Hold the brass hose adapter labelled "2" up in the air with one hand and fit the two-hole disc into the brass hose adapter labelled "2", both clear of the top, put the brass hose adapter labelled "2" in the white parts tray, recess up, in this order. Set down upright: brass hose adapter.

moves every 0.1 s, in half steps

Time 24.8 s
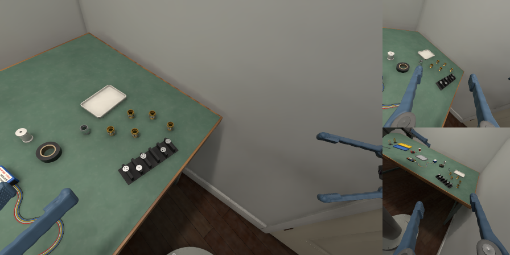C554 R594591294414545523503459591124e688615227 L455594273526528592591461486124e477620154

hold
R493504510504502501500 L504502505500502500500
R484510523513506502460 L508506513499504502460
R470520543523512502460 L514510522498508503460
R458526556532518503460 L518514530499512504460
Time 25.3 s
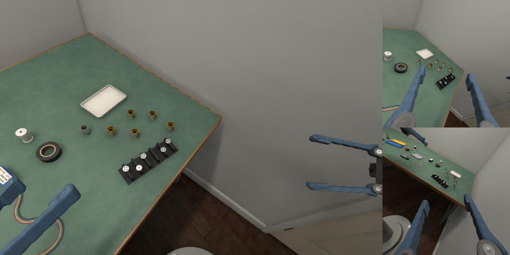C554 R591593299415542531507451587082e685618226 L457595276529529591591462483098e475620155

R451530566538520505460 L522516535499514504460
R448532571541522504460e426562477 L522516538499516504461
R448532574541522504461e417564476 L522516538497516505500
R447532572541524504500e408562474 L522518538497514505500
R445534574540524506500e400560469 L523518536497514508500
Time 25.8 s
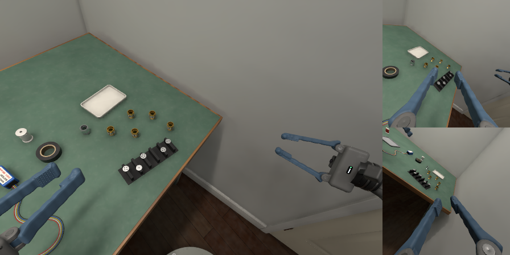C554 R581600313419528552520430569024e670630222 L461598284537531588590465474046e467620161

R443534575540524506500e391556467 L523518536497514508500
R439536577539524508500e384552467 L522518535497514508500
R436538577538524512500e380544469 L523520536497512508500
R431540576533522519500 L525520534499512509500
R427540573530520526500 L525518534499512509500
